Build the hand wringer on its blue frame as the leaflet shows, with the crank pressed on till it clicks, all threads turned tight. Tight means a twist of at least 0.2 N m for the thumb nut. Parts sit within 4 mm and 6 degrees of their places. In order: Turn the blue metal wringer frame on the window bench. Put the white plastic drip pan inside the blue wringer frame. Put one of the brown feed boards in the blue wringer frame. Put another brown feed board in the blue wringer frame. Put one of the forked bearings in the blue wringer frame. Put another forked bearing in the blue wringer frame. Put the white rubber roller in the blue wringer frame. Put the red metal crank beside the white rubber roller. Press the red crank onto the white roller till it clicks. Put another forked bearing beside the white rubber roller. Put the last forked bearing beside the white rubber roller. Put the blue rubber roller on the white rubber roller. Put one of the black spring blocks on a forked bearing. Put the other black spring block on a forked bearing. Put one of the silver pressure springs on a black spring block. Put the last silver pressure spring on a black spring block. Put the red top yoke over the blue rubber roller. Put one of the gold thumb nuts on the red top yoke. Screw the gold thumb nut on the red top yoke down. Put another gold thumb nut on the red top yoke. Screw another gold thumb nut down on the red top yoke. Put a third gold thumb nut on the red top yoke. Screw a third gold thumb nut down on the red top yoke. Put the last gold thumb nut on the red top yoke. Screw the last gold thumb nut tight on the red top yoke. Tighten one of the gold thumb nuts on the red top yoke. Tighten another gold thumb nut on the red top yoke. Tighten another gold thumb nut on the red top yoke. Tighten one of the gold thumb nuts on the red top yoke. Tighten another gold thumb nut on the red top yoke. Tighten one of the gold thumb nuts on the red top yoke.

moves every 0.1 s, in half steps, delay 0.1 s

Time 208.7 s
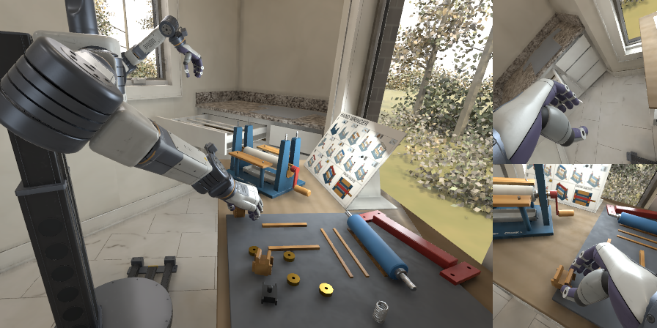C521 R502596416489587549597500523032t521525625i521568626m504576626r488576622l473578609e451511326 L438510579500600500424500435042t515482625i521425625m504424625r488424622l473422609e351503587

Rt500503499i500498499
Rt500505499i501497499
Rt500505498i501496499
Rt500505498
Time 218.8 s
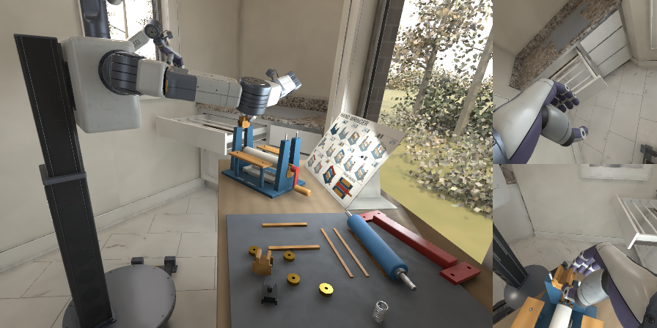C521 R505550521456582463435500576030t521527624i522568625m504576626r488576622l473578609e507520451 L408510611500600500438500421042t515482625i521425625m504424625r488424622l473422609e321503602

R500502500
hold
hold
R500522500
R500546500
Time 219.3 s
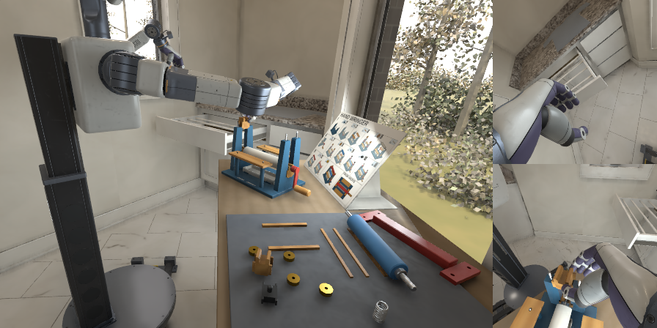C521 R505551521456582463435500576030t521527624i522568625m504576626r488576622l473578609e507521451 L408510611500600500438500421042t515482625i521425625m504424625r488424622l473422609e321503602

R500566500
R500570500e496524501
R500570500
R500566500
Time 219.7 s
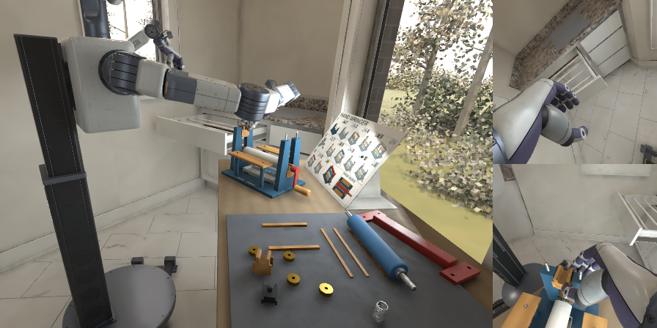C521 R505563521456582463435500576030t521527624i522568625m504576626r488576622l473578609e506525451 L408510611500600500438500421042t515482625i521425625m504424625r488424622l473422609e321503602

R500552500
R500538500
R500520500
hold
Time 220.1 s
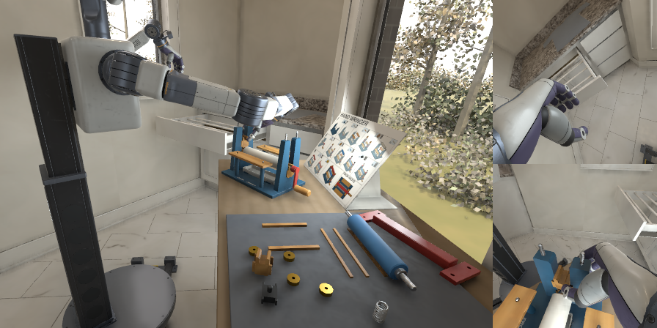C521 R505572521456582463435500576030t521527624i522568625m504576626r488576622l473578609e505529452 L408510611500600500438500421042t515482625i521425625m504424625r488424622l473422609e321503602

hold
R500488500t500500501i499499500
R500472500i499500500
R500448500t500499500i500501500m500501500r500501500l500501500
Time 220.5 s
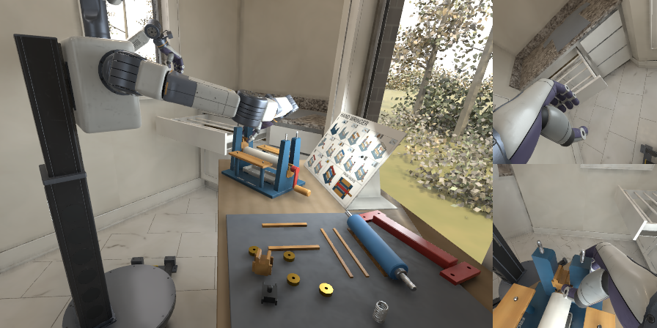C521 R505571521456582463435500576031t520526624i522568625m504576626r488576622l473578609e505528452 L408510611500600500438500421042t515482625i521425625m504424625r488424622l473422609e321503602

R500432500t500498499i501503500m500504500r500504500l500504500
R500420500t500497499i501503500m500502500r500502500l500502500e509462495
R500418500t499496500i500505500m500499500r500499500l500499500e509458498
R500432500t497496501m500497500r500498500
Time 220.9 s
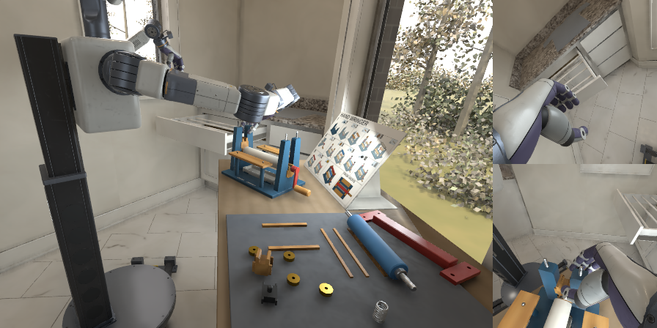C521 R505559521457582463435500576036t520524624i522571625m504578626r488578622l473580609e506522451 L408510611500600500438500421042t515482625i521425625m504424625r488424622l473422609e321503602

R500450500t496496501i499503500l500498500
R500474500
Rt498498500
hold
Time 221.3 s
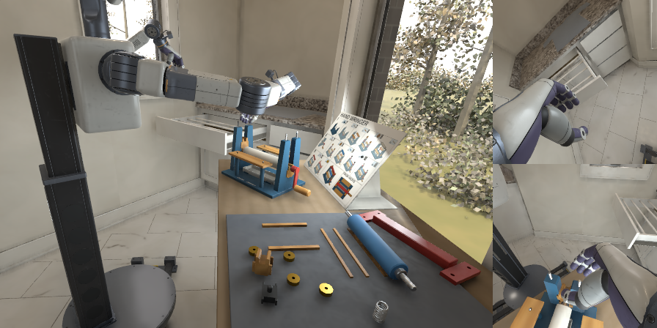C521 R505550521457582463435500576041t517519625i521575625m504576626r488576622l472578609e507519451 L408510611500600500438500421042t515482625i521425625m504424625r488424622l473422609e321503602

Rt499499500
hold
R500490500
R500472500
R500450500
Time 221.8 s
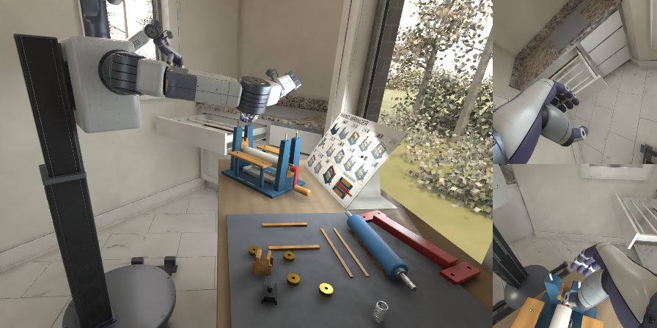C521 R505548521456582463435500576042t516518625i521575625m504576626r488576622l472578609e507519451 L408510611500600500438500421042t515482625i521425625m504424625r488424622l473422609e321503602

R500436500
R500436500
R500448500
R500468500
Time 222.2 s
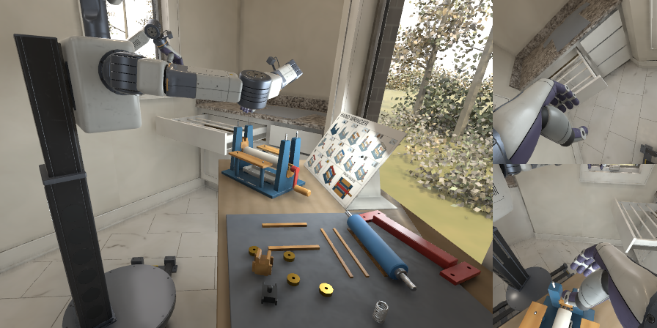C521 R505537521456582463435500576042t516518625i521575625m504576626r488576622l472578609e507514452 L407510611500600500438500421042t515482625i521425625m504424625r488424622l473422609e321503602

R500484500
hold
hold
hold
B498497497
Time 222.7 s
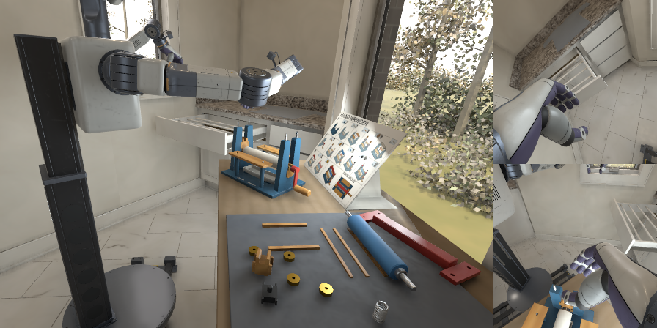C521 R505535521456582463435500576042t516518625i521575625m504576626r488576622l472578609e507513452 L408510611500600500438500421042t515482625i521425625m504424625r488424622l473422609e321503602

B494490490
B487480479
B479470467
B473459457
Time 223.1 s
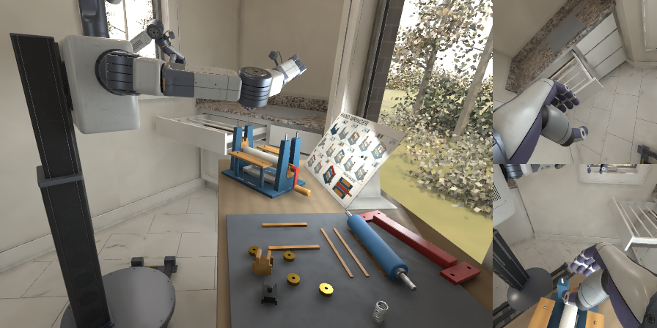C521 R508535506455582465439500579042t516518625i521575625m504576626r488576622l472578609e507513437 L416511602500600499434499425042t515482625i521425625m504424625r488424622l473422609e329503596

B470451450
B469444444
B470441442
B472440441
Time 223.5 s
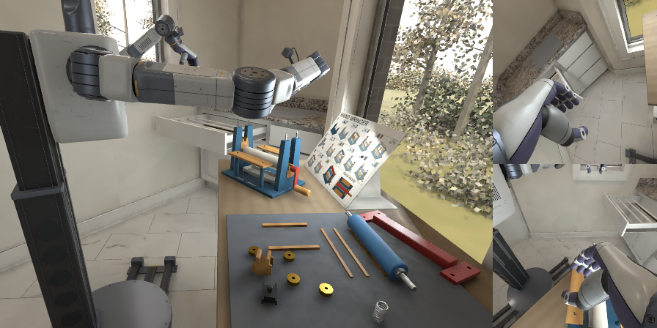C521 R517535459450582473452500588042t516518625i521575625m504576626r488576622l472578609e505513391 L440510567499600500423500436042t515482625i521425625m504424625r488424622l473422609e353503576

B475441443
B480445448
B485452456
B489462464
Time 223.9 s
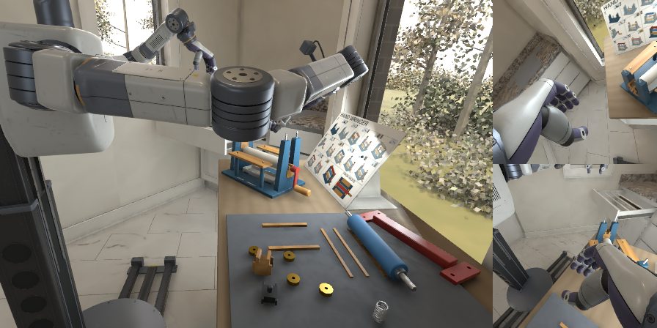C521 R521535412446582481466499594042t516518625i521575625m504575626r488576622l472578609e499513348 L462510530499600501414500448042t515482625i521425625m504424625r488424622l473422609e378503553

B493473474
B497485486
hold
hold
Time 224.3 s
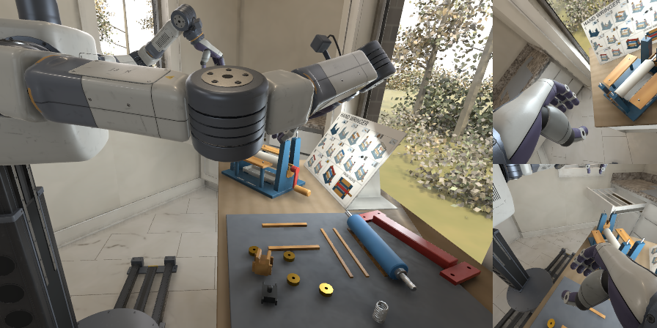C521 R522535397445582484471499596042t516518625i521575625m504575626r488576622l472578609e497513334 L469510518499600501412500453042t515482625i521425625m504424625r488424622l473422609e386503545

hold
hold
hold
hold
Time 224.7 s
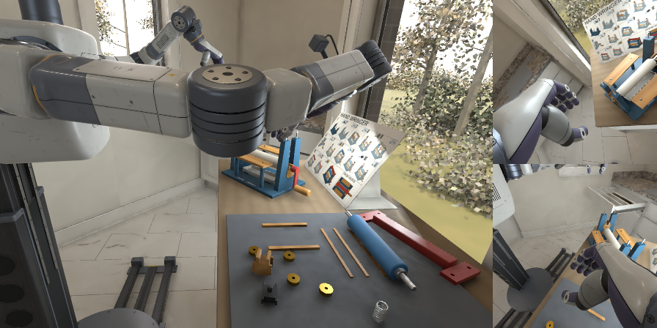C521 R522535398445582483470500595042t516518625i521575625m504575626r488576622l472578609e497513335 L468510520500600500412500453042t515482625i521425625m504424625r488424622l473422609e385503546

hold
hold
hold
hold
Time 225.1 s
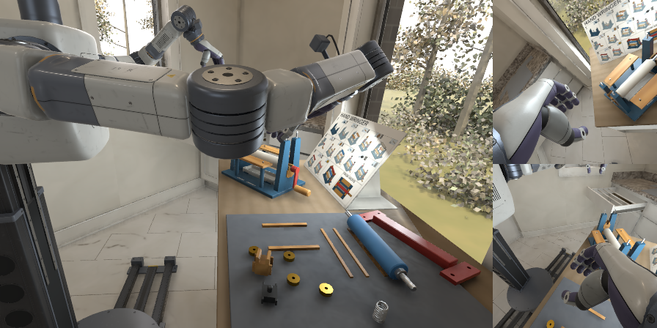C521 R522535398445582483470500596042t516518625i521575625m504575626r488576622l472578609e497513334 L468510520500600500412500453042t515482625i521425625m504424625r488424622l473422609e385503546

hold
R499518486500506500500
R498538473500512497500
R498564453500518497500
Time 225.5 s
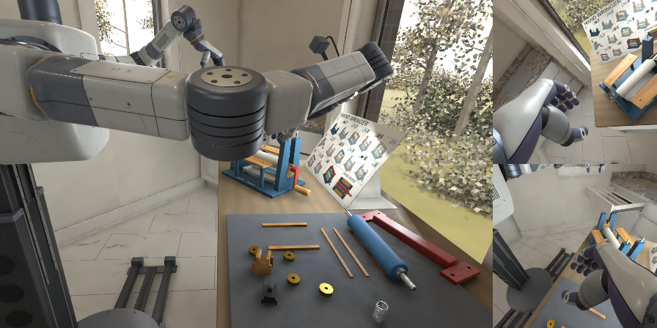C521 R521538396445582485474500596042t516518625i521575625m504575626r488576622l472578609e496515331 L468510520500600500412500453042t515482625i521425625m504424625r488424622l473422609e385503546

R499578442500524497500
R497590433500528497500
R497592433499528496500e455530413
R497594433499528496500
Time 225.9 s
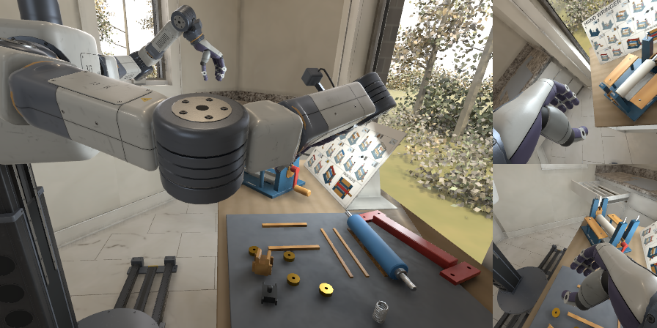C521 R521554385445583494490500599042t516518625i521575625m504575626r488576622l472578609e489523315 L469510520500600500412500453042t515482625i521425625m504424625r488424622l473422609e385503546

R497592433499528496500
R497594433501528494500
R497592433501528494500
R496588436502526496500
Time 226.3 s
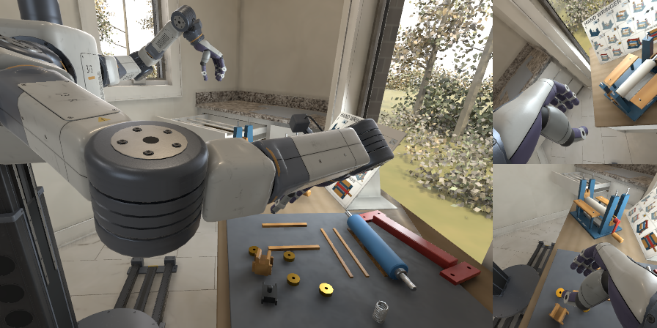C521 R520571373448585504508500600042t516518625i521575625m504575626r488576622l472578609e479527302 L468510520500600500412500453042t515482625i521425625m504424625r488424622l473422609e385503546

R497580440500524497500
R497562456500520497500
R499542470499514498500
R499522486
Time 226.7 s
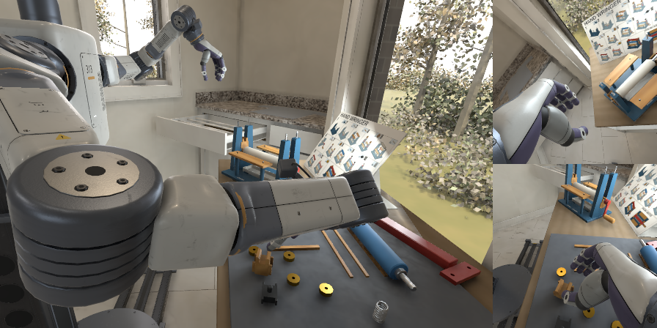C521 R520584364450586511522500598042t516518625i521575625m504575626r488576622l472578609e472530295 L468510520500600500412500453042t515482625i521425625m504424625r488424622l473422609e385503546

R499510493499502498500
hold
hold
hold
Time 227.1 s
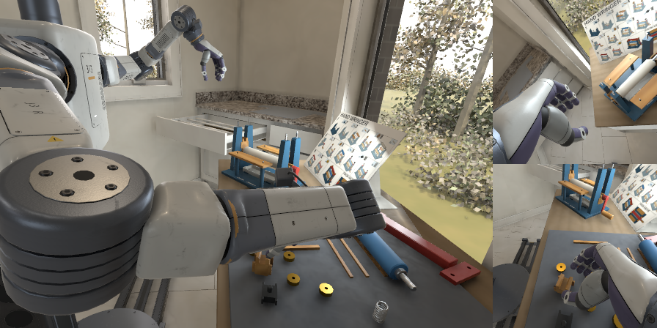C521 R520585363451586511522500597042t516518625i521575625m504575626r488576622l472578609e471530295 L468510520500600500412500453042t515482625i521425625m504424625r488424622l473422609e385503546

R501516502
R501532504e506506508
R500544503
R500540503
R500536500
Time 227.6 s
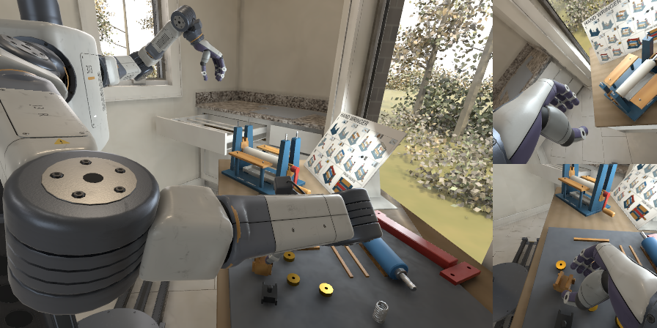C521 R520591363451586511522500597042t516518625i521575625m504575626r488576622l472578609e472532296 L469510520500600500412500453042t515482625i521425625m504424625r488424622l473422609e385503546

R500532500
R499520498
R500508500
hold
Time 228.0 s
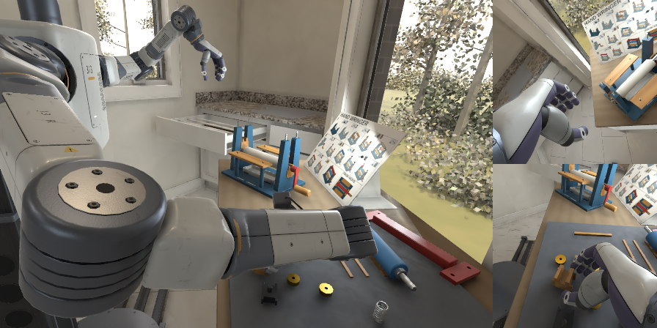C521 R520596363451586511522500597042t516518625i521575625m504575626r488576622l472578609e472534297 L468510520500600500412500453042t515482625i521425625m504424625r488424622l473422609e385503546

R500500500
hold
Rt505508500i500492500
hold
Ri500494500
Rt502503500
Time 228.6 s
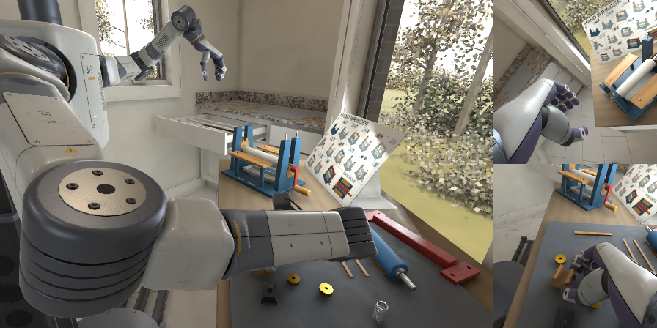C521 R520596363451586511522500597032t520525625i521568626m504575626r488576622l472578609e472534297 L468510520500600500412500453042t515482625i521425625m504424625r488424622l473422609e385503546

Rt502503500i500499500
Rt502504499i500498499
Rt502505499i499497499
Rt501506499i499496499
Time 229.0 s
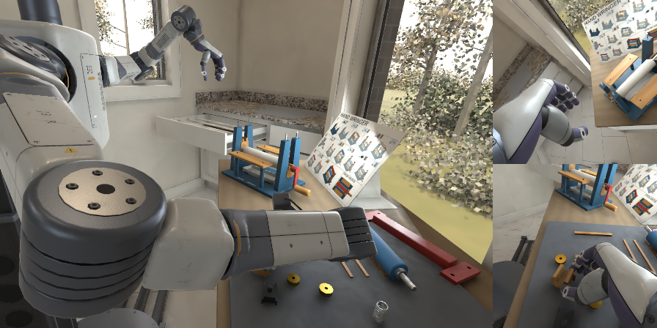C521 R520596363451586511522500597030t522527625i521568625m504575626r488576622l472578609e472534297 L468510520500600500412500453042t515482625i521425625m504424625r488424622l473422609e385503546

Rt500505499i499494499
Rt499505499
hold
hold
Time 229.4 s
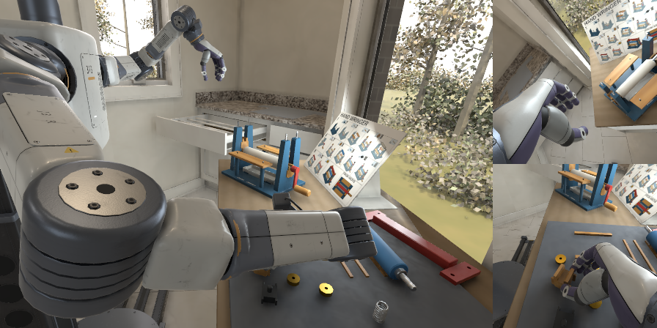C521 R520596363451586511522500597030t521527625i520568625m504575626r488576622l472578609e472534297 L468510520500600500412500453042t515482625i521425625m504424625r488424622l473422609e385503546

R500488500
R500474500
R501458502
R500452500
